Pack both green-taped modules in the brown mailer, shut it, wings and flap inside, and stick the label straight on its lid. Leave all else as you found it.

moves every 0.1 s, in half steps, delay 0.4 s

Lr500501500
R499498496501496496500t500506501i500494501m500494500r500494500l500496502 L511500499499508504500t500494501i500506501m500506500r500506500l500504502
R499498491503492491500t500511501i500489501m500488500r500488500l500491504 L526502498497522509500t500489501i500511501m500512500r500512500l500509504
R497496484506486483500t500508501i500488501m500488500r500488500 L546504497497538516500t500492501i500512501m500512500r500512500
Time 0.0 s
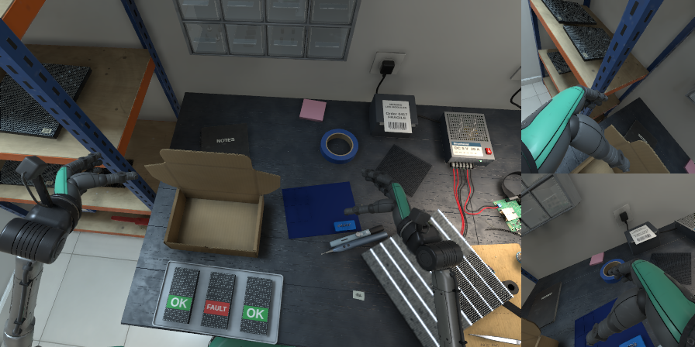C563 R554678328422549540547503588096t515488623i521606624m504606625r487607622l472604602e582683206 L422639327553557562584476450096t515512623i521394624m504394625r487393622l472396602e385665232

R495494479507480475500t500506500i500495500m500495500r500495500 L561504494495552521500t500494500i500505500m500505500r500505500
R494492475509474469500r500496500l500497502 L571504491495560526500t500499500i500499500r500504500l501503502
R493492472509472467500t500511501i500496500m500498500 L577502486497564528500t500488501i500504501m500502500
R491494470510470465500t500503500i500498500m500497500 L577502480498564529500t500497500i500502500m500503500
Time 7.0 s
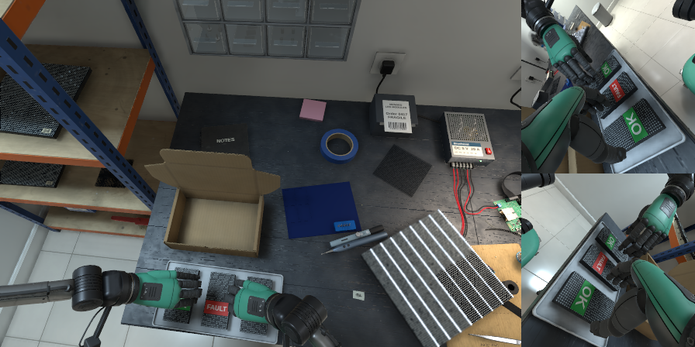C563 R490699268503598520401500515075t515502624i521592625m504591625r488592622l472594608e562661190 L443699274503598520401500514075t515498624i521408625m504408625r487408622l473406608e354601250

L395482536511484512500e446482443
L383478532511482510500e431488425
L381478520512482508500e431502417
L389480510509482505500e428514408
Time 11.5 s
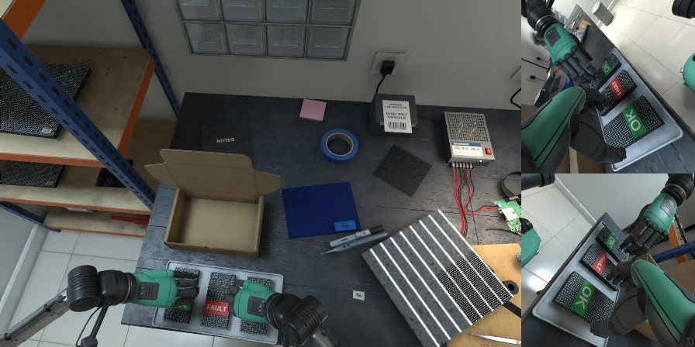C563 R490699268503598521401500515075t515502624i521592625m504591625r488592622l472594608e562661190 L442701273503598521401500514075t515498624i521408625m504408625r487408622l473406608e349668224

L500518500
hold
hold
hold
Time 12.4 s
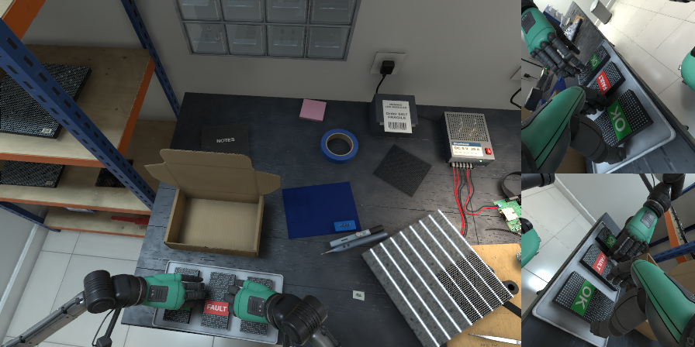C563 R490699268503598520401500515075t515502624i521592625m504591625r488592622l472594608e562661190 L443711273503598521401500514073t515497624i521409625m504409625r488409622l473407608e350670222

Lt501473497i500512499m500504499
Lt503457490i499520497m500508498r500498500l500498500
Lt503455488i499523497m500511498
Lt503455486i499526495m500514497r500503500l500501500
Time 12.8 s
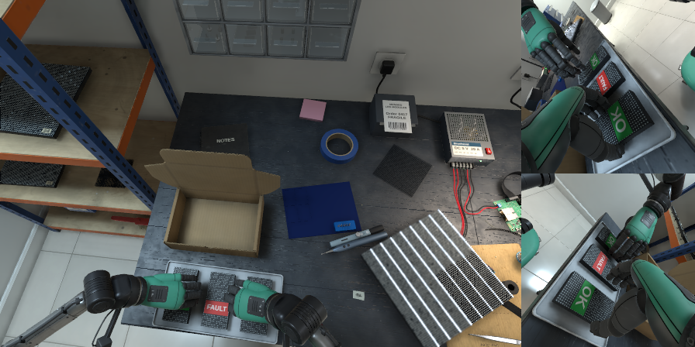C563 R490699268503598521401500515075t515502624i521592625m504591625r488592622l472594608e562661190 L443711273503598521401500514060t516492625i521417625m504417626r487421622l473421609e350670222

Lt503456487i500528495m501515497r500505500l500503500
Lm501516497
Ll500501500
Lr501506499
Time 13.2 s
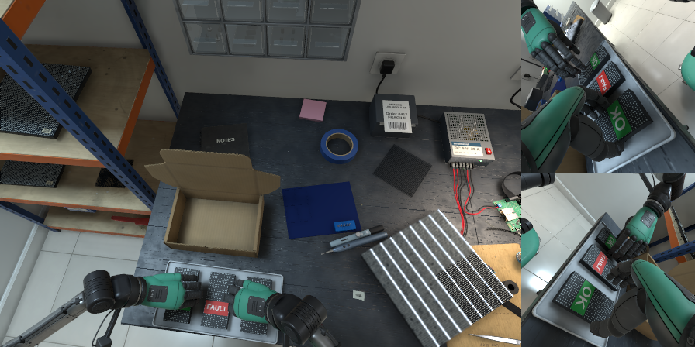C563 R490699268503598520401500515075t515502624i521592625m504591625r488592622l472594608e562661190 L443711273503598521401500514058t516488625i520415625m504415625r487419622l472420609e350670222

L500498500
L500480500
L500458500
L500428500
L501410503
L505406527
L511420559t501456487
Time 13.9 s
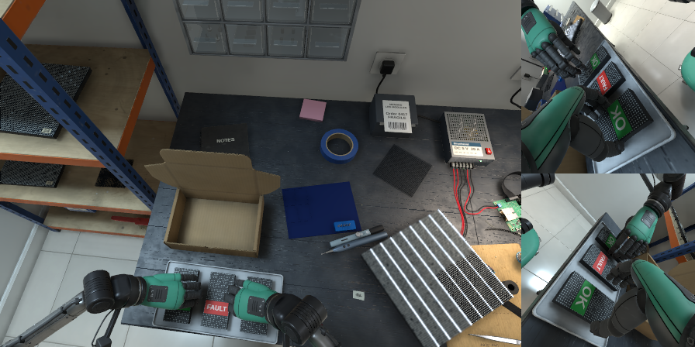C563 R490699268503598520401500515075t515502624i521592625m504591625r488592622l472594608e562661190 L443709273503598521401500514058t517488625i521416625m504416625r488420621l472421609e349669223

L517454591498498499500
L521484611
L522502622500498500500
L522506622
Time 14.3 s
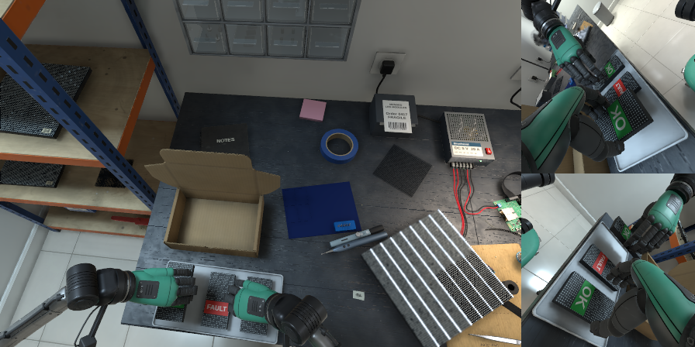C563 R490699267503598521401500515075t515502624i521592625m504591625r488592622l472594608e562661190 L444692277503598521401500514058t517488625i521416625m504416625r488420621l472421609e352665231

L522506615
L519506606
L516504584503498499500
L510504558
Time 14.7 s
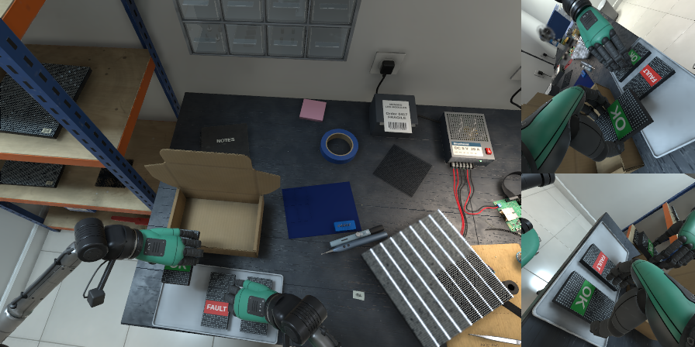C563 R490699268503598520401500515075t515502624i521592625m504591625r488592622l472594608e562661190 L448688299503598520401500513058t516488625i521416625m504416625r488420621l472421609e366663243

L505502529
hold
hold
hold
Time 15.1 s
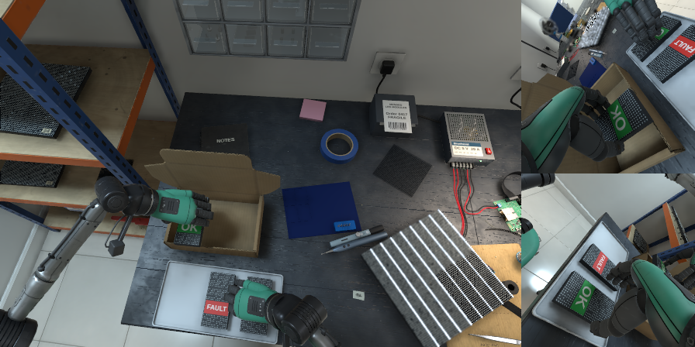C563 R490699268503598520401500515075t515502624i521592625m504591625r488592622l472594608e562661190 L452690319503598520401501513058t516488625i521416625m504416625r488420621l472421609e378658251

R501512503 L499522502
R502526505 L499546504
R501534504 L499568502
R501534504 L500572500t500456487
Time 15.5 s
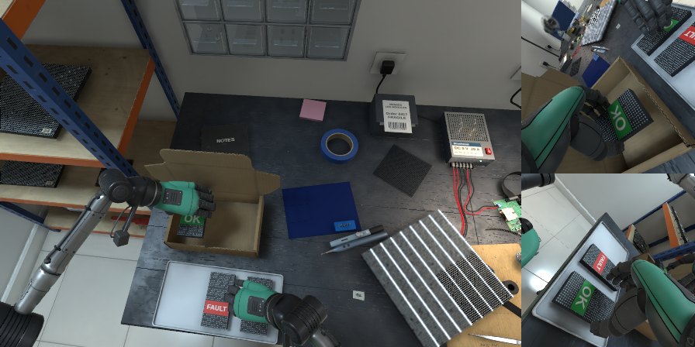C563 R490699268503598521401500515075t515502624i521592625m504591625r488592622l472594608e562661190 L452690321503598521401501513058t516488625i521416625m504416625r488420621l472421609e378657252

R499532502 L501564498
R500528500 L501550498
R501524498 L500534500
R501520498 L498526499
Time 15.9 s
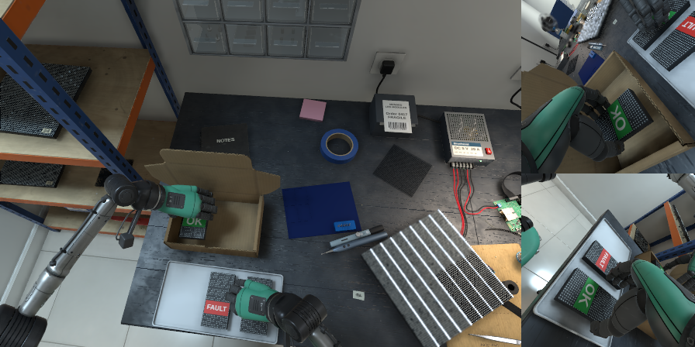C563 R490705268503598520401500515075t515502624i521592625m504591625r488592622l472594608e561663190 L452700322503598521401500512058t516488625i521416625m504416625r488420621l472421609e380661250

L500514500
R500504500
R500502500
hold
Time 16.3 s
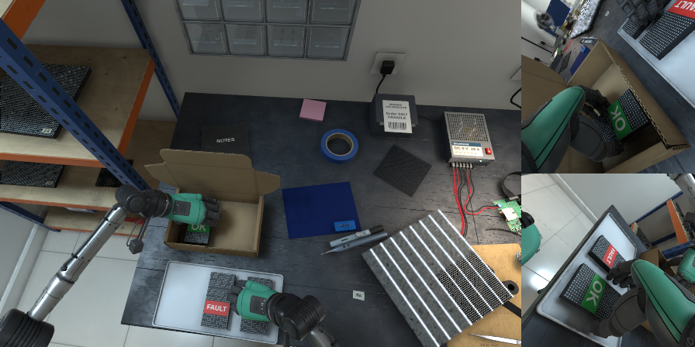C563 R491710269503598520401500515075t515502624i521592625m504591625r488592622l472594608e560664189 L452710321503598521401501512058t515488625i521416625m504415625r488420621l472421609e381663248

hold
Rt500507500i500493500m500494500r500495500l501495502 Lt500477496i499514499m500508499r500503500
Rt500512500i500488500m500489500r500489500l501489502 Lt501500500i500501500m500501500r500501500
Rt500513500i500487500m500488500r500488500l500488501 Lt500501500i500499500m500499500r500499500l500499500
Rt500499500i500487500m500488500r500488500l500489500 Lt500501500i500498500m500498500r500497500l500498500
Rt500509500i500497500m500499499r500499500l499499499 Lt500501500i500498500m500497500r500496500l500497500
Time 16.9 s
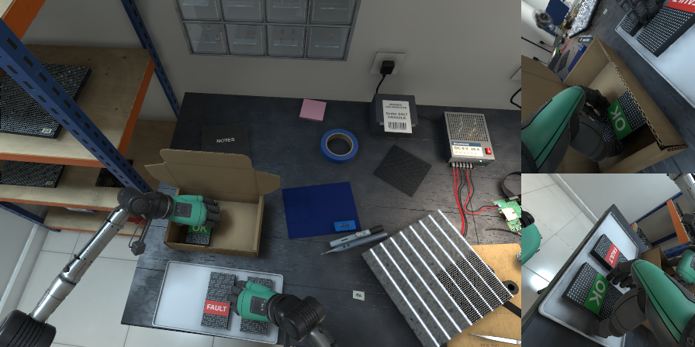C563 R490711269503598521401500515074t515502624i521591625m504591625r488592622l472594608e560664189 L452711321503598521401500512058t515488625i521416625m504415625r488420621l472421609e381663248

Rt501529497i500491500m500497499r500498500 Lt500501500i500497500m500497500r500496500l500496500
Rt502547489i500485498m500495498r500498499 Lt500509499i500492500m500492500r500492500l501491500
Rt503547487i500481497m500490498r500495499l500501500 Li500491500m500492500r500491500l501490499
Rt503546486i500476496m501486497l500499500 Lt500506500i500495500m500495500
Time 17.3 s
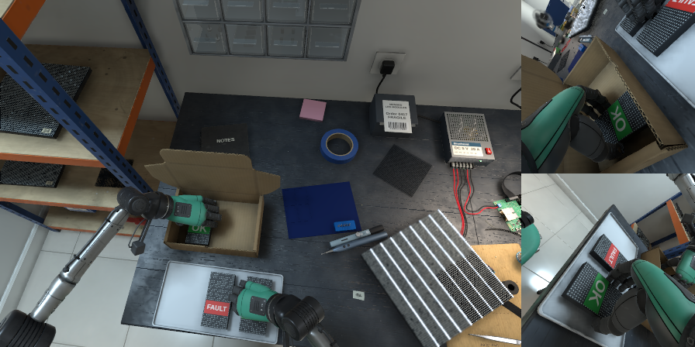C563 R490711269502598521401499515061t516505624i521581625m504581626r487580622l473579609e560664189 L452711321503598521401501512063t515492625i521414625m504414626r487418622l472420609e381663248

Rt502544487m501484497l500498500 Li500501500m500500499l500496499
Ri500474496 Lt500499501m500503500
hold
Lt500499500
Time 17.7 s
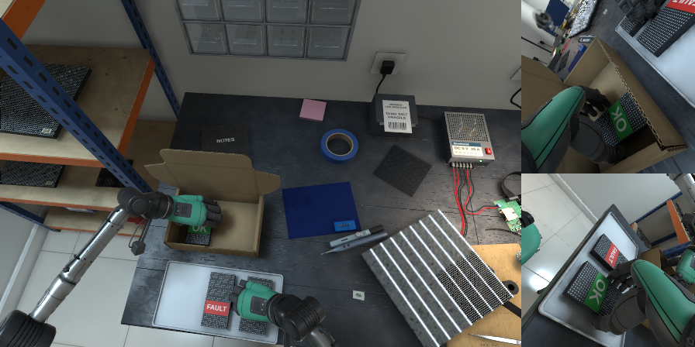C563 R491711269503598521401500515058t516512625i521584625m504585625r487584622l472582609e560664189 L452711321503598521401500512079t515499624i521406626m504406626r487409622l473409609e381663248

hold
hold
L500478500
L498454499
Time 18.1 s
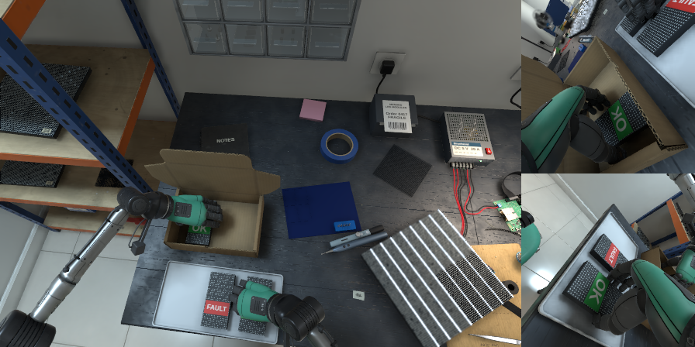C563 R490711269503598521401500515058t516512625i521584625m504584625r487584622l472580609e560664189 L452711321503598521401500512076t515499625i521408626m504408626r487408622l473407608e381663248

L498428493
R500500500 L497416484
R500486500t500544486r501494500 L496404480498488495500
R500464500 L494402481495474490500
R500436500 L495414484493464483500
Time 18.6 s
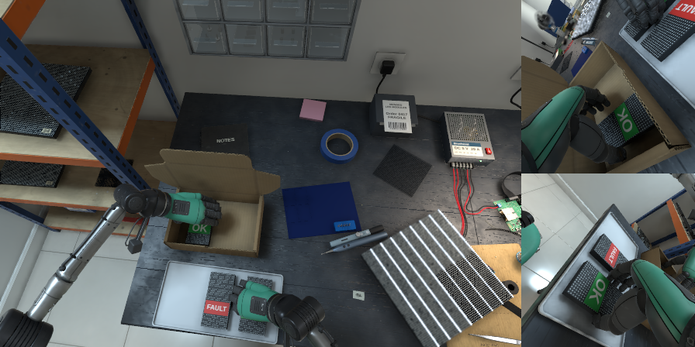C563 R490711269503598521401500515058t516512625i521584625m504584625r487584621l472580609e560664189 L452703321503598521401501512076t515499625i521408626m504408626r487408622l473407608e379662249

R499418502 L494432487492460480500
R496410518 L495442490492460480500
R491412539 L494444492494460481500
R480444571 L496446492494458481500e475504487
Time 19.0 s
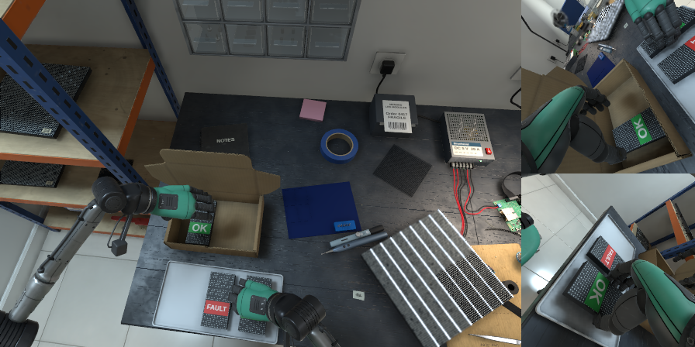C563 R490704269503598521401500515058t515512624i521584625m504585625r487584622l472580609e561663190 L451684317506598520400507497076t515499625i521408626m504408626r487408622l473407608e373660248

R471478596500498500500 L496446494492458480500
R467500607 L497444497492458480500
R469504610500498500500 L500442500494458481500
R469506610 L503442503494458481500
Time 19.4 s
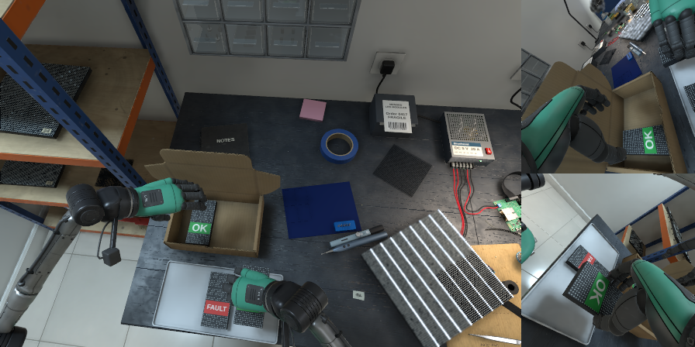C563 R489688276503598521401500515058t515512624i521584625m504585625r488584622l472580609e558662200 L451672315514597518407520468076t515499625i521408626m504408626r487408622l473407608e368662245

R469506610 L504440506494458481500
R471506604503498499500 L507440511494458481500
R473506592 L509438516494458481500
R480506571 L512440519494460481500
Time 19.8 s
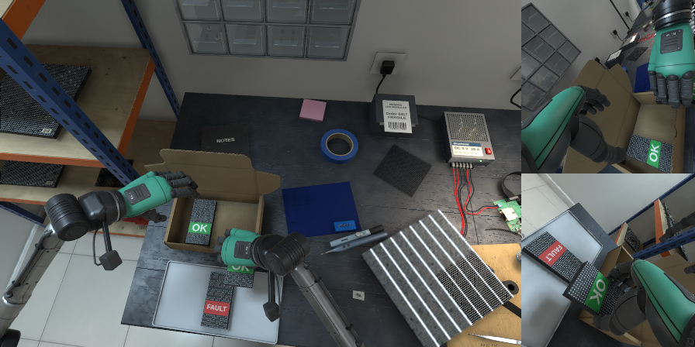C563 R482689298503598519401500514058t515512624i521584625m504585625r488584622l472580609e545663219 L451661315522596519424529442076t515499625i521408626m504408626r487408622l473407608e366663244

R487504550 L514440522494460481500
R495502526 L515440524494458481500
Rt503544487i499475496 L516444529494458481500
L522462541494460481500
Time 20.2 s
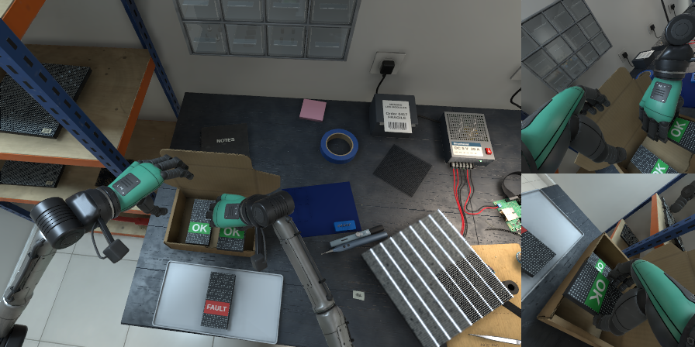C563 R477690317503598519401500512058t515512624i521584625m504585625r488584622l472580609e532659233 L453649318529593522449534421076t515499625i521408626m504408626r487408622l473407608e371662247

L524480555495462484500
L522496554496470486500
L515502543497480490500
L509504524499490496500
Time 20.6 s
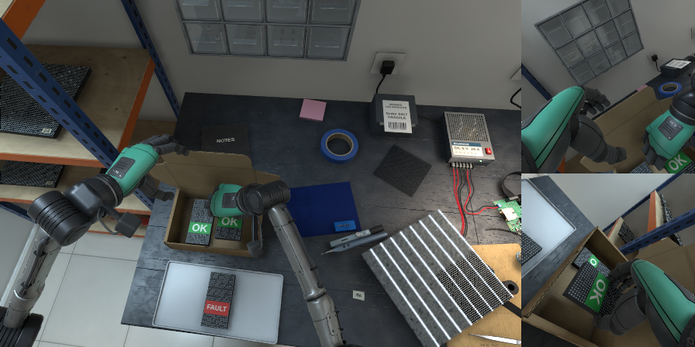C563 R476690320503598520401500513058t515512624i521584625m504585625r487584622l472580609e529657235 L456638325535590526478535409076t515499625i521408626m504408626r487408622l473407608e381658252

hold
L500500500
hold
hold
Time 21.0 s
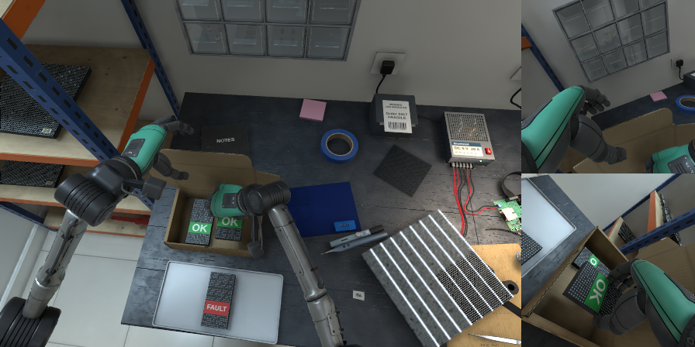C563 R476690320503598520401500513058t515512624i521584625m504585625r487584622l472580609e529657234 L460638334537588529495533406076t515499625i521408626m504408626r487408622l473407608e388656254

R498522499 L506512502t500495500i500505500m500505500r500506500l500510502
R496546499 L511524506t500489500i500510500m500511500r500511500l500515502
R496566499 L513530506t500489500i500511500m500512500r500512500l500515501
R498570499 L510526508t500489500i500511500m500512500r500512500l500511500
R501564498 L508522507t500490500i500512500m500513500r500512500l500503500
